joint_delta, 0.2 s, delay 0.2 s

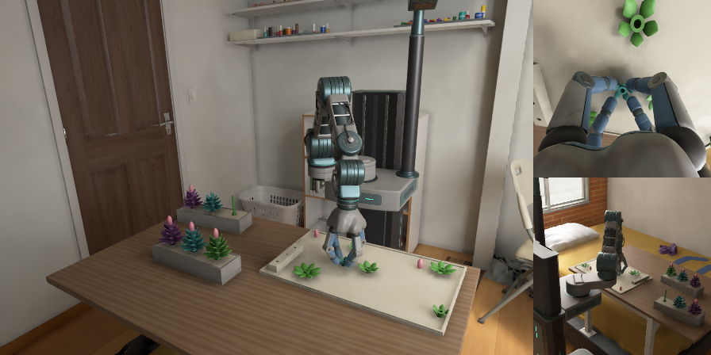R joints 31 -70 34 107 3 38 -22, 517 144 34, 4 -2 -100, 53 85 0, 31, tips 0 -25 157, 23 0 157, 0 25 157, -26 0 157. Torso joints 586. Base. Camera 1450 539 601, -78 -55 -30, -57 82 -4

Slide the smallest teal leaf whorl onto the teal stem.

R500500493500500506500485t500501500i498500500m500497499r502500499 B500500500
